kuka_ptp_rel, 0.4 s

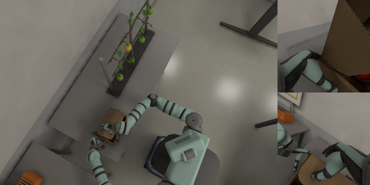R joints 89 26 -53 91 71 -101 113, 592 73 222, 11 28 -95, 99 -2 11, 60, tips 13 3 104, 18 75 106, 3 76 105. L joints 76 52 -72 70 124 -38 18, 649 126 61, -18 -54 -82, -95 32 0, 81, tips 13 10 103, 17 -89 104, 4 -90 106. Torso joints 178. Base. Camera 329 134 1576, 13 -29 -95, -89 -45 1

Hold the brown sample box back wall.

R: PTP_REL {A1 -2.39, A2 -0.69, A3 -1.93, A4 0.82, A5 -3.06, A6 0.81, A7 0.56}
R: GRIP(60.1)
L: PTP_REL {A1 -0.01, A2 -0.04, A3 0.03, A4 -0.08, A5 0.04, A6 -0.05, A7 -0.04}
